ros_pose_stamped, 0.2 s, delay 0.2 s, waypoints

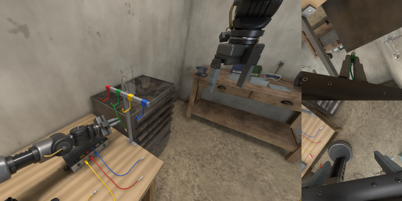R 391 -353 481, 0 0 -100, 0 -100 0, 110. L 706 11 163, 53 -82 -21, 71 30 64, 10. Base. Camera 136 -26 635, 81 -25 -53, -29 -96 0
right_pose: {position: {x: 0.3910, y: -0.3534, z: 0.4813}, orientation: {x: -1.000, y: 0.000, z: -0.001, w: 0.001}}
right_gripper: {position: 0.1100}
left_pose: {position: {x: 0.7061, y: 0.0114, z: 0.1633}, orientation: {x: 0.586, y: 0.513, z: -0.088, w: 0.621}}
left_gripper: {position: 0.0096}
base: {forward: 0.0000, left: 0.0000, turn_left: 0.000}

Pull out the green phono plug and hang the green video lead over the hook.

right_pose: {position: {x: 0.3906, y: -0.3528, z: 0.4813}, orientation: {x: -1.000, y: 0.000, z: -0.001, w: 0.001}}
left_pose: {position: {x: 0.7067, y: 0.0119, z: 0.1629}, orientation: {x: 0.586, y: 0.513, z: -0.088, w: 0.621}}
left_gripper: {position: 0.0296}
base: {forward: -0.0001, left: 0.0000, turn_left: 0.000}
